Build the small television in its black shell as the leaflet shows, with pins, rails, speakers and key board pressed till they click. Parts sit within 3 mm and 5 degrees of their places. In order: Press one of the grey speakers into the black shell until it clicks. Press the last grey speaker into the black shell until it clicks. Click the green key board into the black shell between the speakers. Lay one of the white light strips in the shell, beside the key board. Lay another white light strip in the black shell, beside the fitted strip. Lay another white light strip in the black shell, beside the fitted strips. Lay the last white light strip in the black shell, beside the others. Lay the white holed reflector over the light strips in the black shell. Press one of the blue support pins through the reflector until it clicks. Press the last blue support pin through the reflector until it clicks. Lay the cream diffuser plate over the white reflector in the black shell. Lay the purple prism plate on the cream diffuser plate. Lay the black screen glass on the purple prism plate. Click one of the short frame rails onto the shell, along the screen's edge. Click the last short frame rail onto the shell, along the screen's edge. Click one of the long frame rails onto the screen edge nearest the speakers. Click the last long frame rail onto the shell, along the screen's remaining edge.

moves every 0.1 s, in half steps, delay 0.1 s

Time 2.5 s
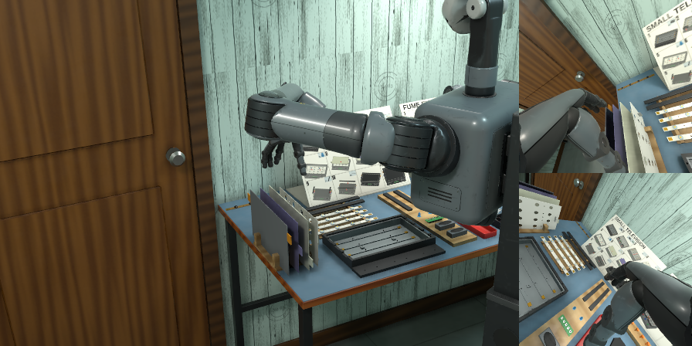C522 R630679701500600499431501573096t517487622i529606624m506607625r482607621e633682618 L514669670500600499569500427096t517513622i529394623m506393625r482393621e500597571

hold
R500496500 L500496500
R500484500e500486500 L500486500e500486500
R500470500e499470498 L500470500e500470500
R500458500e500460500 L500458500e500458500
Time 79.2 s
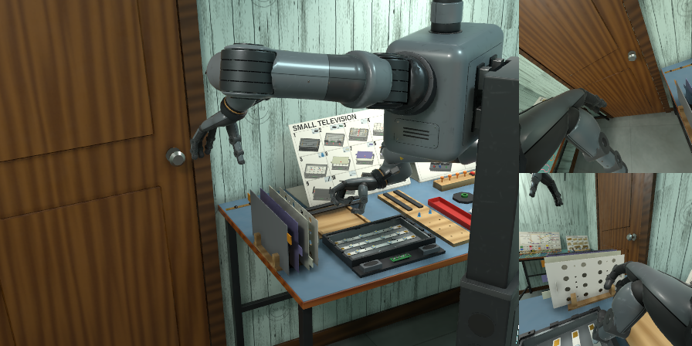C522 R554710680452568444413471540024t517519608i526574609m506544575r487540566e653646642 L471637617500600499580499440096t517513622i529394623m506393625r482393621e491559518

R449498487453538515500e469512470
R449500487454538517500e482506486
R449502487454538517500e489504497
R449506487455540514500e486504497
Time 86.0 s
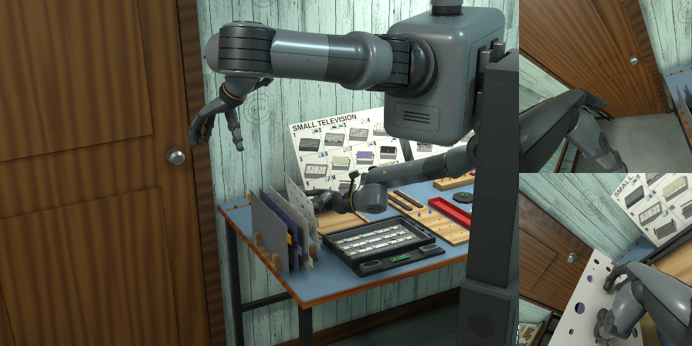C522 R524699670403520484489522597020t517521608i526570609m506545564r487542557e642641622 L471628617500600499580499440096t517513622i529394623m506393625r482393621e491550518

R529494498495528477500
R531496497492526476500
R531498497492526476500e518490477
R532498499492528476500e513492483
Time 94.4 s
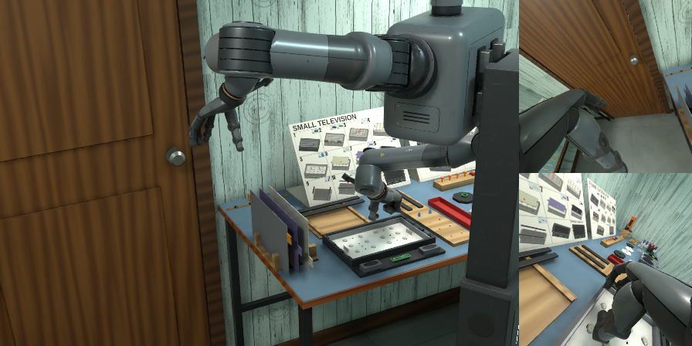C522 R589720695496595531579484559024t517518608i527575609m506544575r487541567e647640633 L471628617500600499580499440096t517513622i529394623m506393625r482393621e491550518

R513466600557460511500e540486503
R505458594556450510500e541484505
R495454579550442509500e544482506
R487456558543432504500e546480506
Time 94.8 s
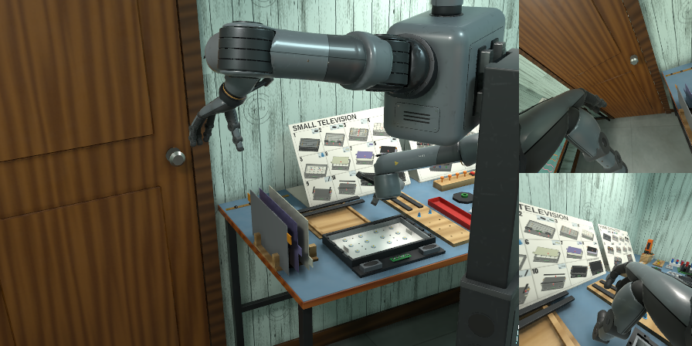C522 R591713714478578559564466569024t517518608i527575609m506544575r487541567e653638634 L471628617500600499580499440096t517513622i529394623m506393625r482393621e491550518

R481464533534426498500e546478506
R482478509524424492500e545476507
R488498489511422484500e543474508
R502518473500424474500e542472511
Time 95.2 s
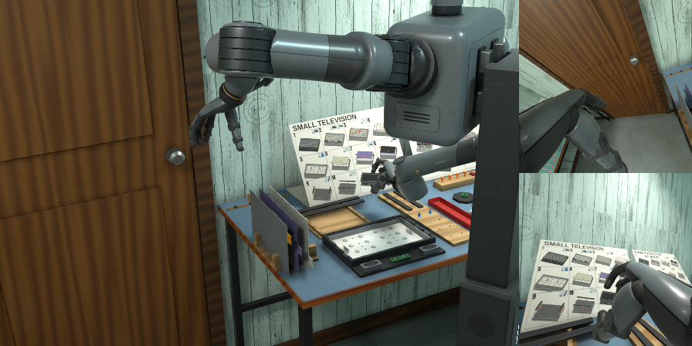C522 R586705723446563556522447582024t517518608i527575609m506544575r487541567e663633635 L471628617500600499580499440096t517513622i529394623m506393625r482393621e491550518

R519534462492430465500e541472512
R537546458486440459500e538472512
R557552459482450452500e536472513
R571552467484458449500e532472513
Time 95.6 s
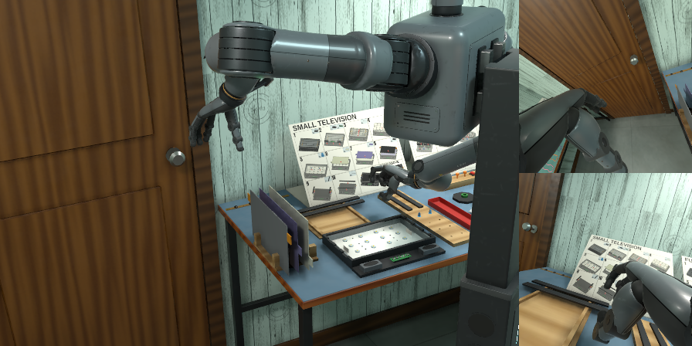C522 R591714713446582519461456581024t517518608i526575609m506544575r487541567e673626638 L471628617500600499580499440096t517513622i529394623m506393625r482393621e491550518

R579546476487466449500
R582536484488476451500e524476511
R577526494491482456500e519480507
R568520500494488461500e514484508
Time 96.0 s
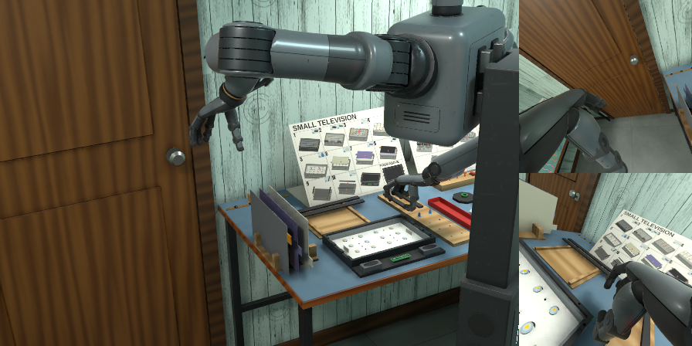C522 R609724708478598500432484571024t517518608i526575609m506544575r487541567e678621640 L471628617500600499580499440096t517513622i529394623m506393625r482393621e491550518

R556512503499492468500e511488507
R544506503500494477500e509490504
R528502504500496486500e506494501
R513500501
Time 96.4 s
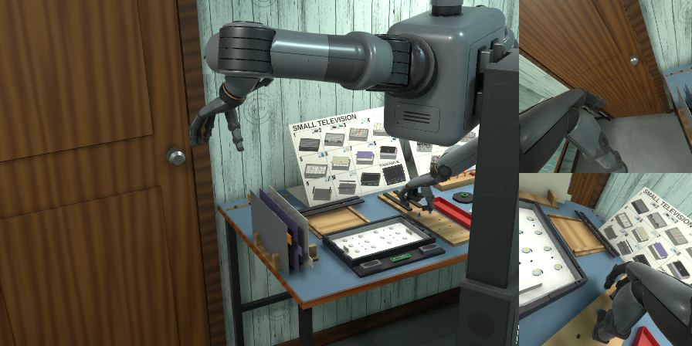C522 R621726709499600498426501567024t517518608i526575609m506544575r487541567e680619642 L471628617500600499580499440096t517513622i529394623m506393625r482393621e491550518

R503500501501500497500
hold
hold
R500504500t500501500i500499500
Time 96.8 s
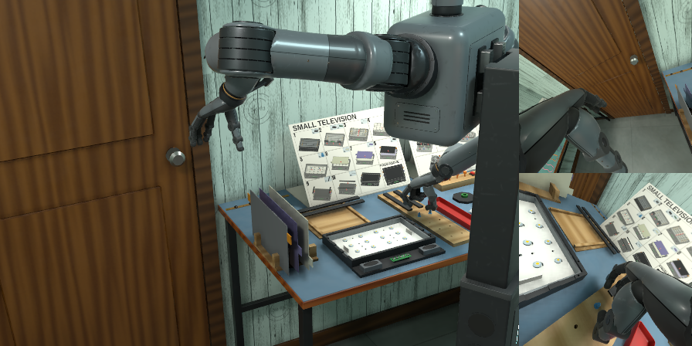C522 R622726709501600498426502567024t517518608i526575609m506544575r487541567e680619641 L471628617500600499580499440096t517513622i529394623m506393625r482393621e491550518

R501520502t500505500i500495500
R500534504503500501500
R500534504i500495500
R500526500t500502500i500495500
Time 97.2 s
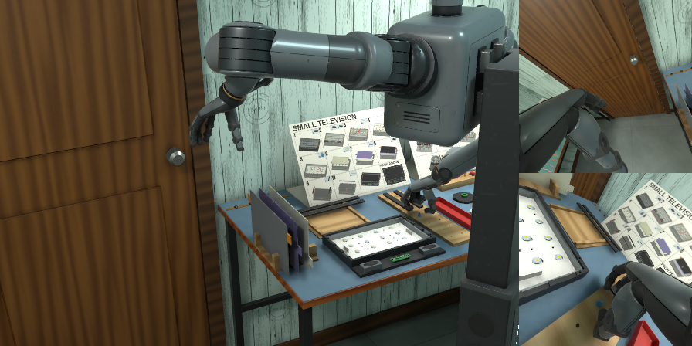C522 R622731709501600499426501567018t517522608i526570609m506544575r487541567e677622642 L471628617500600499580499440096t517513622i529394623m506393625r482393621e491550518

R500514500
R500504500t500502500i500497500
Rt500503500
Rt500503500
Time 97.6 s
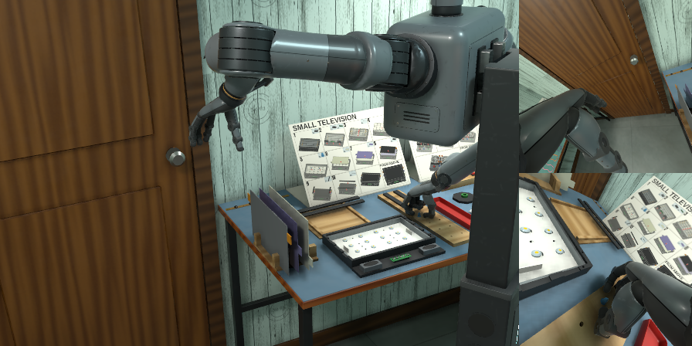C522 R622734709501600499426501567013t517525608i526565609m506544575r487541567e676623643 L471628617500600499580499440096t517513622i529394623m506393625r482393621e491550518

Rt500501499i500497499m500500499r500500499
Rt500503500i500495500m500501500r500499500
Rt500504500i500495500m500501500
Ri500495500m500500501r500500501
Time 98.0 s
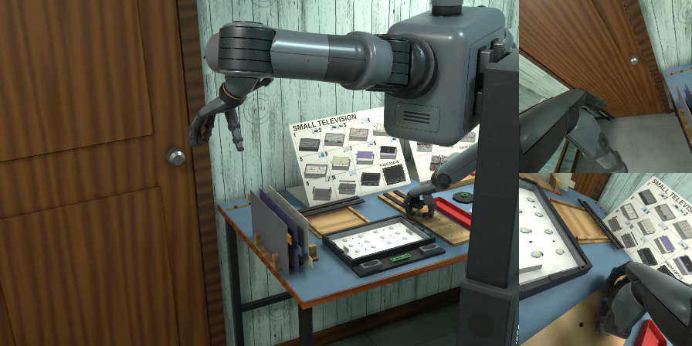C522 R622734710501600500426501567010t518527607i525563609m506544575r487540566e676623643 L471628617500600499580499440096t517513622i529394623m506393625r482393621e491550518

Rt500503500i500495500
Rt500503500i500495500
Ri500495500
Rt500504500i500495500m500500499
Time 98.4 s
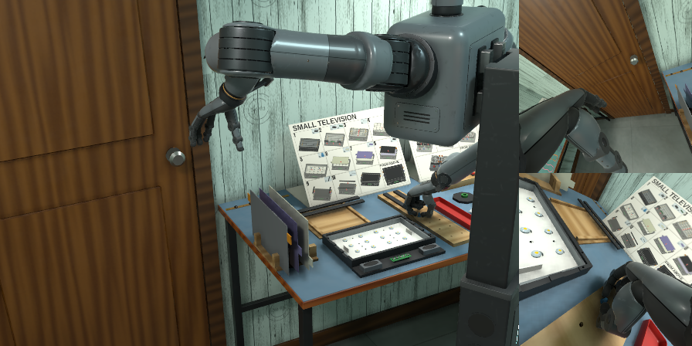C522 R622733709501600500426501567002t518531608i525556609m506544576r487540567e676623643 L471628617500600499580499440096t517513622i529394623m506393625r482393621e491550518

Rt500504500i500495500
Rt500502498i500498498r500500499
Rt501504497i500496496m500500497r500500497
Rt501506497i500495496
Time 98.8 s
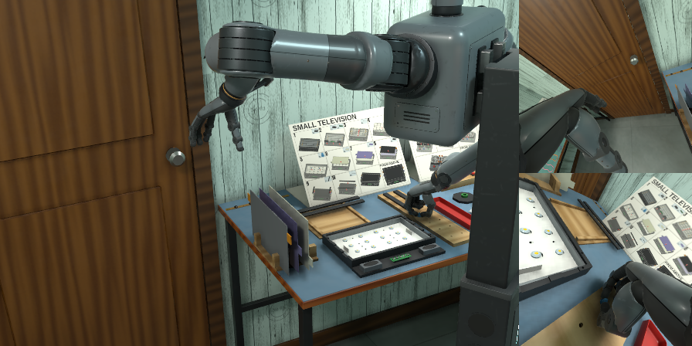C522 R622733709501600500426501567000t517532608i525554610m506544575r487540567e676623643 L471628617500600499580499440096t517513622i529394623m506393625r482393621e491550518

Rm500500497r500500497
Ri499494497m500500497r500500497
R500498500m500500497r500500497
R500490500m500500497r500500497
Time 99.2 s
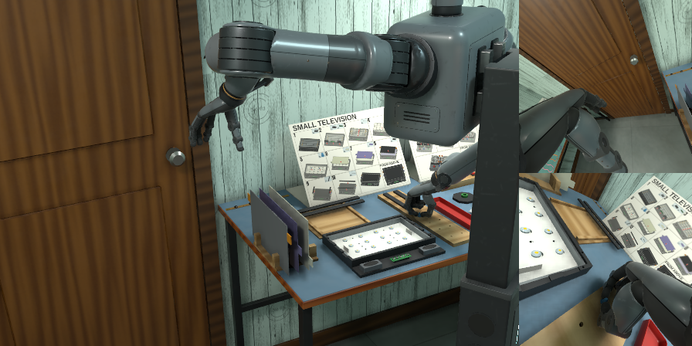C522 R622733709501600500426501567000t517532608i525554609m506544570r487540563e676623643 L471628617500600499580499440096t517513622i529394623m506393625r482393621e491550518

R499480498
R485470488t501507497m500500497r500500497
R470464474500502500500
R448464459m500500497r500501498
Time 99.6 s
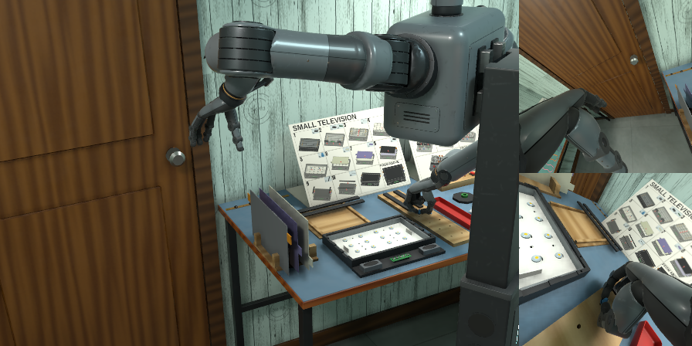C522 R621730709501600500426501567000t517532608i525554610m506544567r487540560e677622640 L471628617500600499580499440096t517513622i529394623m506393625r482393621e491550518

R431470447500504500500
R422478440500504500500
R419486440500504500500t502506497m500501498r500501499
R419492440500504500500e447526434
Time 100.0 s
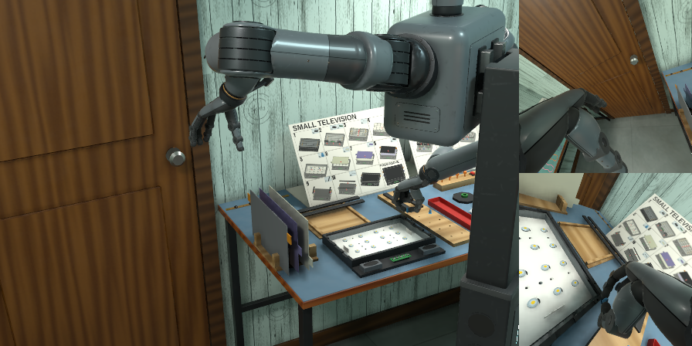C522 R608723698501600499427501569000t516533608i525554610m506544565r487541558e672626625 L471628617500600499580499440096t517513622i529394623m506393625r482393621e491550518

R421496439501504502500e456518452
R421500439501504502500e463514467
R421504439500504500500e463514476
R420510437500504500500e462514481
